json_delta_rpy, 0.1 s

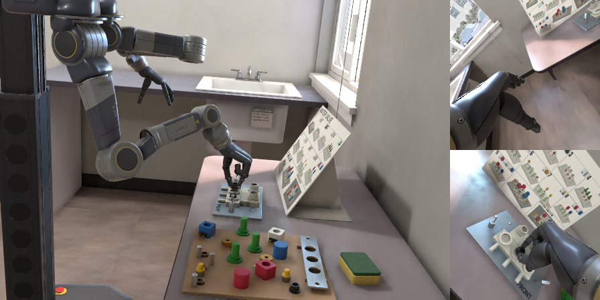R 514 -59 64, 0 0 -100, 99 16 0, 6, tips 15 31 124, 16 59 126, 6 45 64, -10 42 58, -22 41 52. L 244 438 205, 0 0 -100, -100 0 0, 96, tips 15 12 123, 21 -106 124, 4 -106 125, -13 -107 122, -28 -104 102. Base. Camera 305 -1387 556, 12 95 -28, 99 -10 8

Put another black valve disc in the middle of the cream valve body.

{"right": {"position": {"x": -0.3, "y": 0.0, "z": -0.8}, "rotation": {"roll": -0.1, "pitch": -0.5, "yaw": 0.0}, "grip": 0.00}}
